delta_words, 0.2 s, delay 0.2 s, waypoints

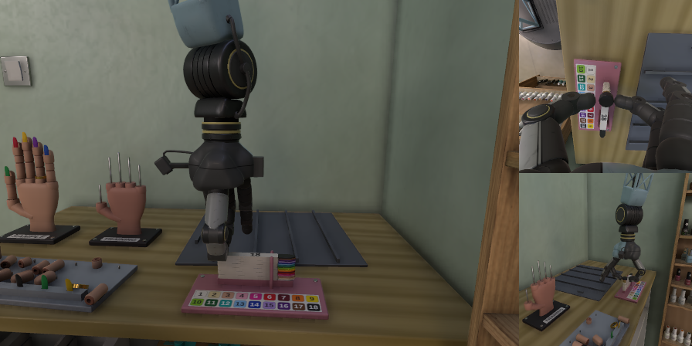R -58 213 478, 0 100 -1, 4 1 100, 29, tips 0 -28 157, 30 100 174, 0 24 160, -30 105 172. Base. Camera 284, 0 18 98, 100 0 0

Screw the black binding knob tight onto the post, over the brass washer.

R left 1 ccw 30 tipleft 1 open 1t500500500i500520488m500500500r500513491 B501500500
